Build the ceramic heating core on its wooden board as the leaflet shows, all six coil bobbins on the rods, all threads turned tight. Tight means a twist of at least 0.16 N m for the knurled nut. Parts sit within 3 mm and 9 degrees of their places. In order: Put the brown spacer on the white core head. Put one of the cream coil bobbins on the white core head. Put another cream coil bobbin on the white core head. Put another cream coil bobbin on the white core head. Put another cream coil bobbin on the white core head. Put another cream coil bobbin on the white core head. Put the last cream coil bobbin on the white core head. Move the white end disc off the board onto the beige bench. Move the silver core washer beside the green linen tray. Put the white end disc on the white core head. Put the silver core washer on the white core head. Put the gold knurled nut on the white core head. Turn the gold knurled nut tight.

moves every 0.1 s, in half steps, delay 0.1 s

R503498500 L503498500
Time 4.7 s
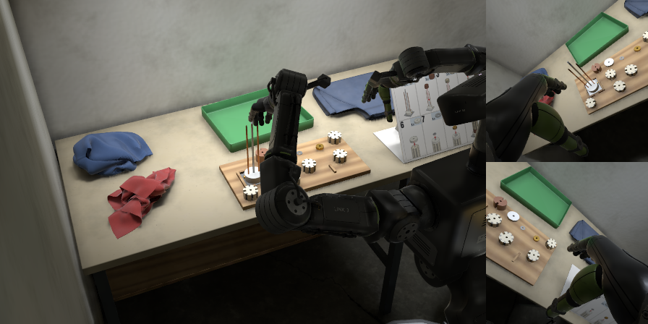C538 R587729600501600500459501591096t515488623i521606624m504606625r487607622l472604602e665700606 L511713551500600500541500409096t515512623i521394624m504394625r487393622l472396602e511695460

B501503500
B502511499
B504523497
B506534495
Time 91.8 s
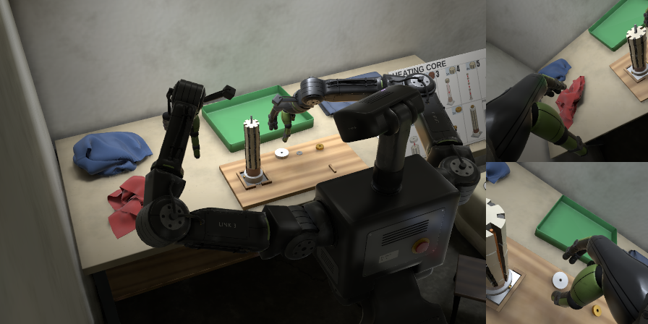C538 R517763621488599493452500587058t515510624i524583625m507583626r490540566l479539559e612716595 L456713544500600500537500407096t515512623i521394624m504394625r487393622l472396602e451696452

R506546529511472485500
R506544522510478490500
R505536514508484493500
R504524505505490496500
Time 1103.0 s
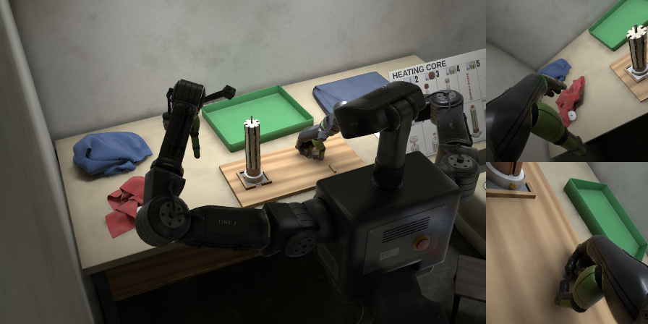C538 R542791624500600500417500555009t517525607i519554608m506543574r490540566l479539559e636729595 L456713544500600500537500407096t515512623i521394624m504394625r487393622l472396602e451694452

Rt500505499i500498498m500500498r500501498l500500499
Rt500505500i500498500m500500501r500501500l500500501
Rt500504501m500500501
Rt500504500r500500501l500500501
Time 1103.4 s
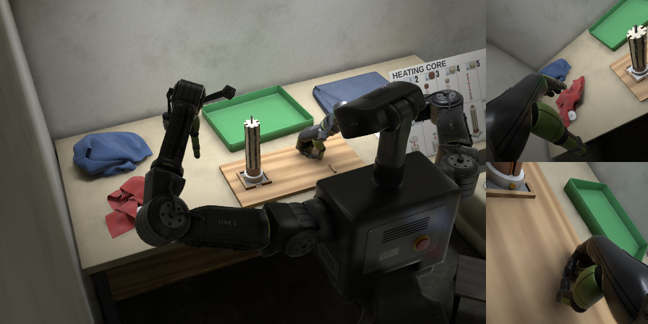C538 R542791624500600500417500555003t517530606i519552607m507543574r490541565l478539559e636729595 L456713544500600500537500407096t515512623i521394624m504394625r487393622l472396602e451694452

Rt500505500
Rt500505500
Rt500505500
Rt500505500l501500500
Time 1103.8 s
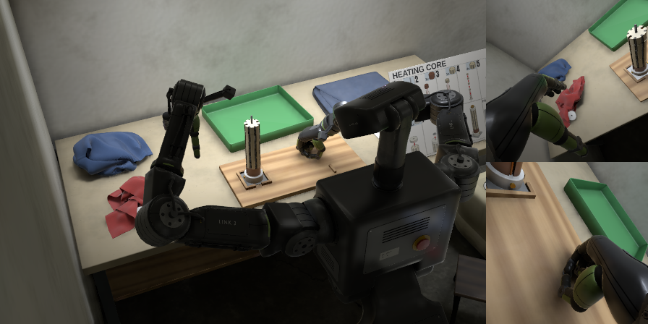C538 R542791624500600500417500555000t517536607i519551608m507543574r490541566l478539560e636729595 L456713544500600500537500407096t515512623i521394624m504394625r487393622l472396602e451694452

Rt500505500
Rt500505500
Rt500505500
R503498500t501502498i501497498m500500499r500500499l500500499
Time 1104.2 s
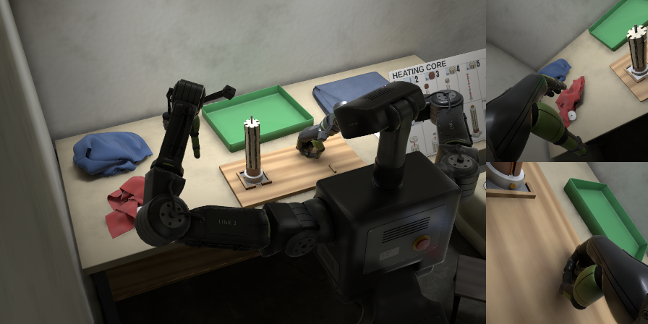C538 R542791624500600500417500555000t517540607i519552608m507543574r490541566l479539560e636729595 L456713543500600500537500407096t515512623i521394624m504394625r487393622l472396602e451694452

R503490500t501500498i501499498
R503478500t500493499i499507499
R503468500t500488500i498516500r500500501
R503462500t500488499i498517500m500500501l500500501
R503462500t500489500i498512500
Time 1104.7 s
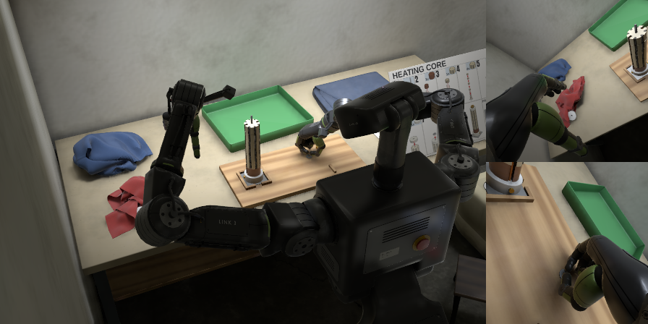C538 R542788624500600500417500555001t517535606i519558607m507543574r490541565l479539559e636727595 L456713544500600500537500407096t515512623i521394624m504394625r487393622l472396602e451694452

R501466498
R501474498
hold
R503496500
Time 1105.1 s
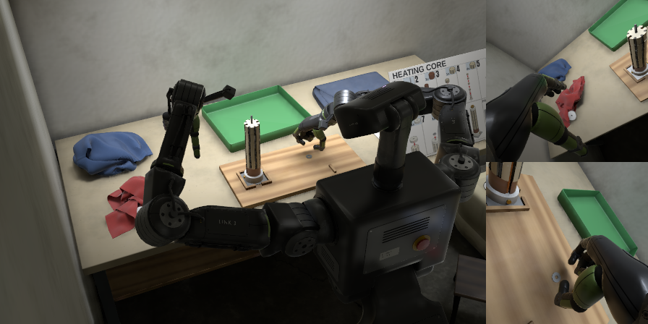C538 R541780624500600500417500555018t517524606i517570607m507543575r490541566l479539560e636724595 L456713543500600500537500407096t515512623i521394624m504394625r487393622l472396602e451694452

hold
R503498500
R503508500
R503524500
R501536498
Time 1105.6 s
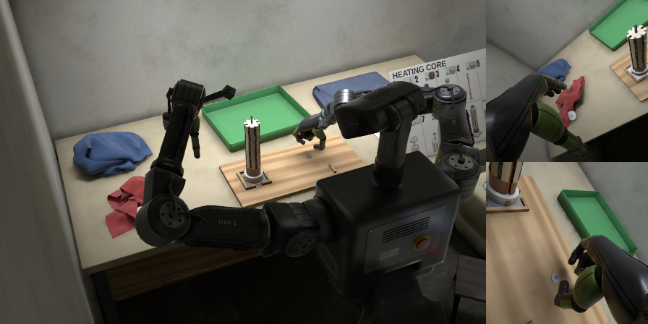C538 R542781624500600500417500555018t517524606i517570607m507543575r490541566l479539560e636724595 L456713543500600500537500407096t515512623i521394624m504394625r487393622l472396602e451694452

R501538498e497510500
R503532500e496510502
R504524498
R503512500
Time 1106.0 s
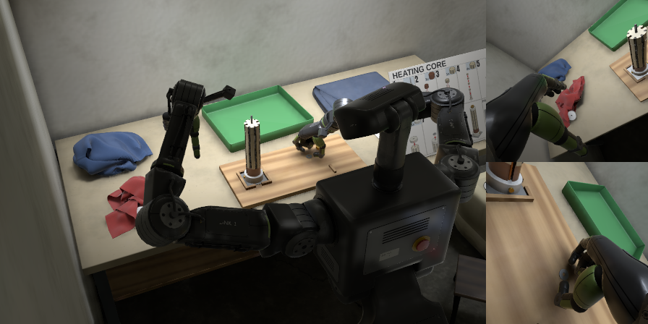C538 R542790624500600500417500555018t517524606i517570607m507543575r490541566l479539560e636728595 L456713543500600500537500407096t515512623i521394624m504394625r487393622l472396602e451694451

R503506500
R501498498
hold
hold
hold
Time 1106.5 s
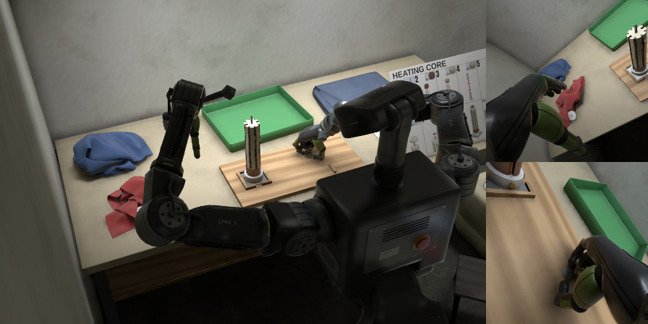C538 R542791624500600500417500555018t517524606i517570607m507543575r490541566l479539560e636729595 L456713544500600500537500407096t515512623i521394624m504394625r487393622l472396602e451694452

Rt500505500i500495500
hold
hold
Ri500495500
Rt500501500
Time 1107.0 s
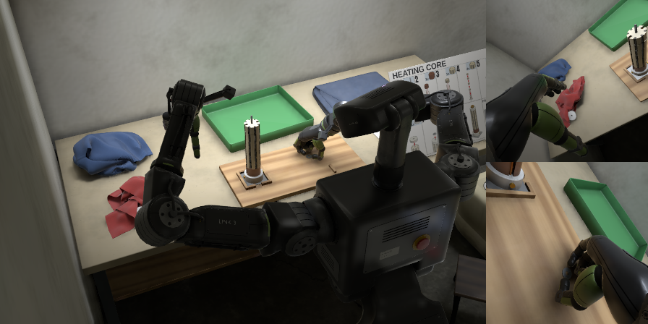C538 R542791624500600500417500555010t517529606i518565607m507543575r490541566l479539560e636729595 L456713544500600500537500407096t515512623i521394624m504394625r487393622l472396602e451694452

Rt500501500i500495500
Rt500503500i500495500
Rt500504500i500495500
Rt500504500i500495500
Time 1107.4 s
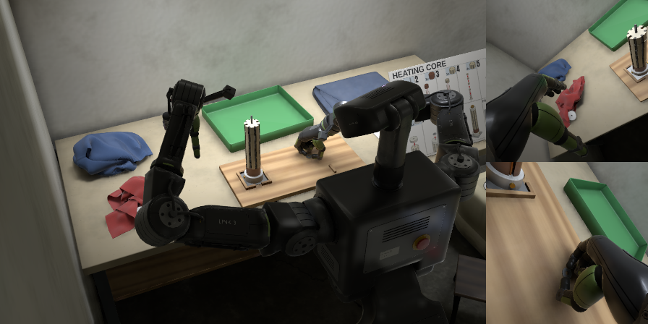C538 R542791624500600500417500555005t517531606i518559608m507543575r490541566l479539560e636729595 L456713544500600500537500407096t515512623i521394624m504394625r487393622l472396602e451694452

Rt500503500i500495500
Rt500503500i500495500
Rt500503500i501495500
Rt500503500
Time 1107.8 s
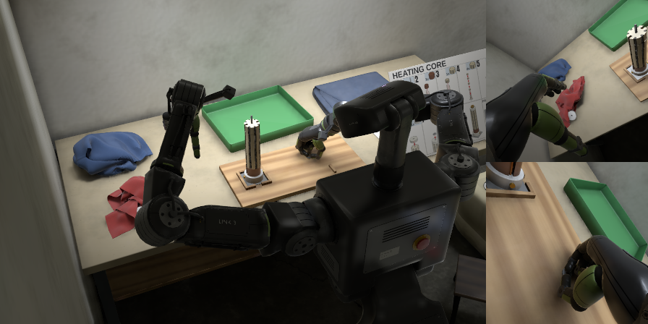C538 R542791624500600500417500555000t517535606i519553608m507543574r490541566l479539560e636729595 L456713544500600500537500407096t515512623i521394624m504394625r487393622l472396602e451694452

Rt500501499i500498499m500500499r500500499l500500499
Rt500503500i500499500m499500500r500499500
Rt500504500
Rl501500500
Rt500505500
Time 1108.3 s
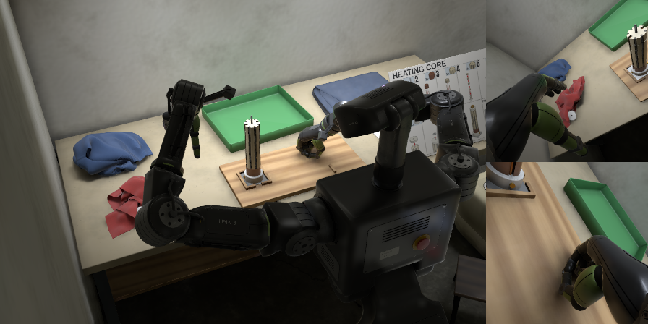C538 R542791624500600500417500555000t517539606i519552608m506543574r490540566l478539559e636729595 L456713544500600500537500407096t515512623i521394624m504394625r487393622l472396602e451694452

Rt500501499i500498499r500501499
R501496498t500501498i500497498m500500498l500500499
R503486500t501497500i500502499m500500499
R503472500t500490500i499512500l500501500
R503464500t500486500i498516500m500500501r500500501l500500501
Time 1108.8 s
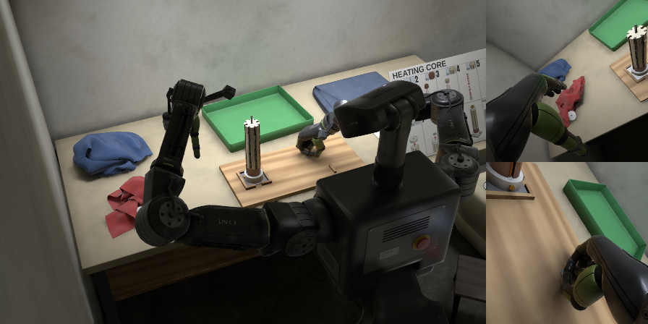C538 R542788624500600500417500555000t518537606i519554608m506543573r490541565l479539559e636728595 L456713544500600500537500407096t515512623i521394624m504394625r487393622l472396602e451694452

R502462497i498516500
R502464497t500492501
R503468500t500496500
R502480501t500498500
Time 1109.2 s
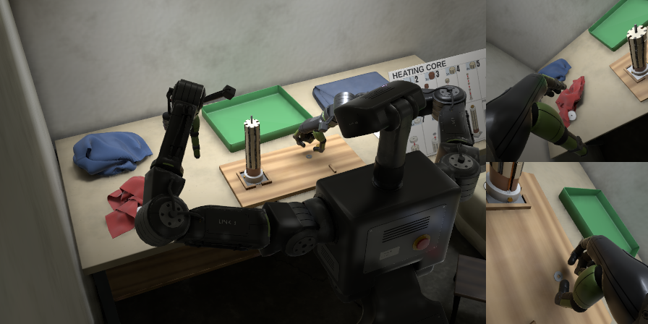C538 R542781624500600500417500555017t517524607i517570608m506543574r490540566l479539560e637724595 L456713543500600500537500407096t515512623i521394624m504394625r487393622l472396602e451694452

R503492500
hold
hold
R503516500
R503532500
